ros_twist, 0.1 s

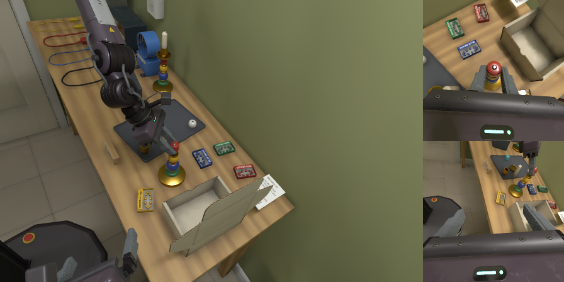R 354 -192 210, 10 82 -57, 91 16 38, 110. L 519 89 150, 60 -18 -78, -29 -96 0, 27. Base. Camera 434 -366 713, 27 61 -74, 96 -22 17

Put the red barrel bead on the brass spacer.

right_twist: {linear: {x: 0.000, y: 0.000, z: 0.000}, angular: {x: 0.00, y: 0.00, z: 0.00}}
right_gripper: {position: 0.110}
left_twist: {linear: {x: 0.003, y: -0.001, z: -0.028}, angular: {x: 0.00, y: 0.00, z: 0.00}}
left_gripper: {position: 0.022}
cmd_vel: {linear: {x: 0.000, y: 0.000}, angular: {z: 0.00}}
